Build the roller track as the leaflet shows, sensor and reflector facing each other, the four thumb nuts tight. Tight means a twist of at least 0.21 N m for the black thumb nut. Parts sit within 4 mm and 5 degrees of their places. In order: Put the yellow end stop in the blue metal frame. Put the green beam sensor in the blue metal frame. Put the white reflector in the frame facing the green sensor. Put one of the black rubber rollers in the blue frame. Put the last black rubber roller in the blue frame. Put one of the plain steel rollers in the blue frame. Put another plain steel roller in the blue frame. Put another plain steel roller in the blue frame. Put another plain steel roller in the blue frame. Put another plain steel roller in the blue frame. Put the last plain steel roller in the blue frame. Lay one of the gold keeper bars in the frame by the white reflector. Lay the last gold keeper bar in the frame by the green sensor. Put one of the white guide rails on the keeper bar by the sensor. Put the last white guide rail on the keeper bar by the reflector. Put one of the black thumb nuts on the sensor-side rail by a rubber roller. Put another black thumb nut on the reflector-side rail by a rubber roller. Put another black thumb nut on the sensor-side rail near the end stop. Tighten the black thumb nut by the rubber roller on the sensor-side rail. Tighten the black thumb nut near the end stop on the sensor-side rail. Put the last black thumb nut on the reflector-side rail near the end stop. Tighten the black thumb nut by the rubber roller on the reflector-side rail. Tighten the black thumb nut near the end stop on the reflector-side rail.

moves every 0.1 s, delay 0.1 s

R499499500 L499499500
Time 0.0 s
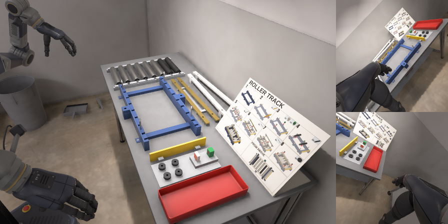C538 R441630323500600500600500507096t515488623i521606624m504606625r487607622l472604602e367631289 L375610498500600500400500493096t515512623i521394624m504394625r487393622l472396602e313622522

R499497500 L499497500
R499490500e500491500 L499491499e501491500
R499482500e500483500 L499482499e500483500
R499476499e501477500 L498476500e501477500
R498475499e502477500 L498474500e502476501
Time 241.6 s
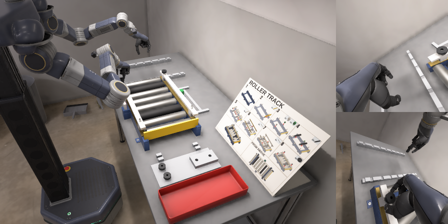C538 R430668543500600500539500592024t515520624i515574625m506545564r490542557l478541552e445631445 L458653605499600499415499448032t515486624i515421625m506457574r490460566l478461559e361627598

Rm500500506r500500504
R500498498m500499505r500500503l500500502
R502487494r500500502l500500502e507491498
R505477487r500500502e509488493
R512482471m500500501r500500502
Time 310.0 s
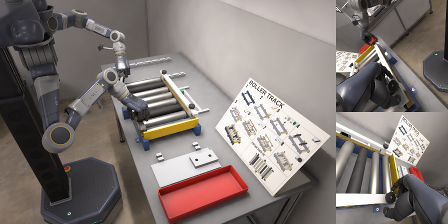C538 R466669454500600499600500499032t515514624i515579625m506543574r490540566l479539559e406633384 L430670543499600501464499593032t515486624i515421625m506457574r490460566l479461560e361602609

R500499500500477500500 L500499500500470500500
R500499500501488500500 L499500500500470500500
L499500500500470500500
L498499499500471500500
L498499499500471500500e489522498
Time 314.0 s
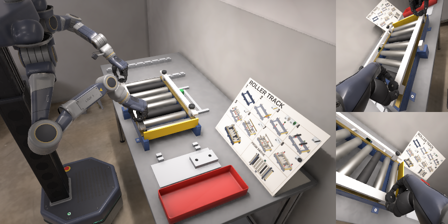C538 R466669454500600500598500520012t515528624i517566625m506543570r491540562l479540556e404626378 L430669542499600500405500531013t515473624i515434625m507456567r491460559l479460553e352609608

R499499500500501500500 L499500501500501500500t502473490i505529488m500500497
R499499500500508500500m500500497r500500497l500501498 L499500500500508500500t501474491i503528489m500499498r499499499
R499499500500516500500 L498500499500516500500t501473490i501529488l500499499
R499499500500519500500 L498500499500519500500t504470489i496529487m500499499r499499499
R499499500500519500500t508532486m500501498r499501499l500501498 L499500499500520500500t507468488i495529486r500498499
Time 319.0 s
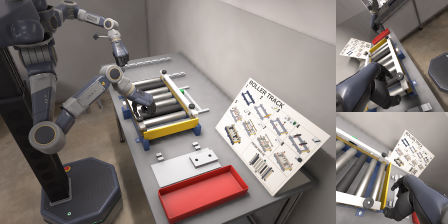C538 R475655444499600500599501516033t515514624i515579626m506544574r490540566l479539560e404629380 L428655555500600500449499586032t515486624i515421625m506456574r490460566l479461559e349590612

R509493487500482500500e495484489 L496493514500484500500e483487500
R509493488501482500500e496486491 L497494515500485500500e484488499
R509493488501482500500e499487493 L497493515500485500500
R509493488500482500500e501488493 L496493514500484500500
R508493488500482499500e503489495 L496493514500485500500
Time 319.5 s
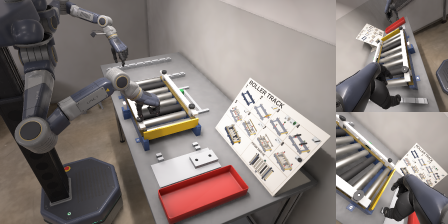C538 R480652438499600500588501548033t515514624i515579626m506544574r490540566l479539560e402620374 L427652563499600500426500568032t515486624i515421625m506456574r490460566l479461559e340583611

R508493488500483499500 L497494513500486500500
R508494489500484500500 L497495512501487500500
R507495491500485500500 L497495511501488500500
R506496493500488500500 L497495509500490500500
R504496494500491500500 L498496508500492500500
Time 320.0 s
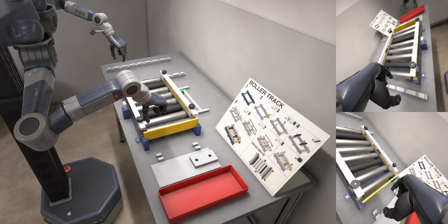C538 R485649432500600499569501573033t515514624i515579626m506544574r490540566l479539560e405616373 L425649570499600500411499546032t515486624i515421625m506456574r490460566l479461559e334575610

R501497496500494500500
L498499501
hold
hold
hold
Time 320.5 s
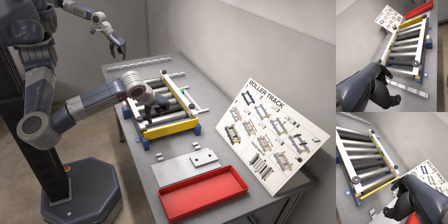C538 R487648430500600500562500579033t515514624i515579626m506544574r490540566l479539560e407615373 L425648572499600500408499540032t515486624i515421625m506456574r490460566l479461559e332573609

hold
hold
hold
hold
hold
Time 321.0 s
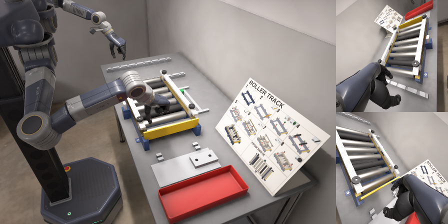C538 R487648430500600499562500579033t515514624i515579626m506544574r490540566l479539560e407615373 L425648572499600500408499540032t515486624i515421625m506456574r490460566l479461559e332573609

hold
hold
hold
hold
hold
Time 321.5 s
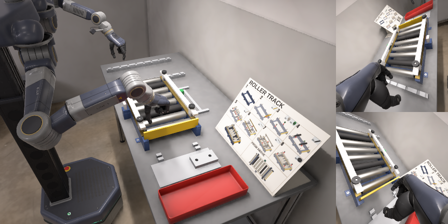C538 R487648430500600499562500579033t515514624i515579626m506544574r490540566l479539560e407615373 L425648572499600500408499540032t515486624i515421625m506456574r490460566l479461559e332573609

done
